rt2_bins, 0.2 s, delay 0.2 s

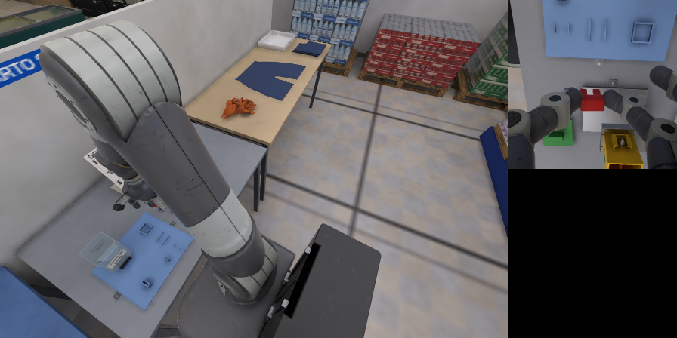R 485 -29 220, 0 2 -100, 100 9 1, 20, tips 0 -23 175, 30 67 179, 0 21 180, -30 66 178. Camera -21 92 908, 32 -53 -79, -85 -52 0

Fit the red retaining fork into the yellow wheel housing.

0 148 100 131 129 128 128 245 128 128 128 128 128 128 128 128 128 128 128 128
